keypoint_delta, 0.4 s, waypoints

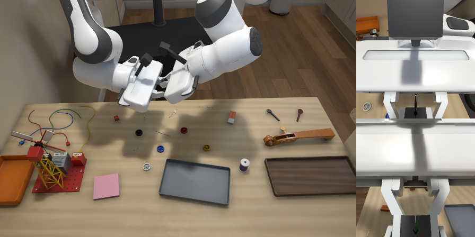R -40 526 583, 97 13 -20, -20 0 -98, 25. L -41 498 583, -80 58 16, 20 0 98, 1. Camera 738, 0 75 66, 100 1 0

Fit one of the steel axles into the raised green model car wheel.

R501501500495501476505501525 L502502500502500512497500488
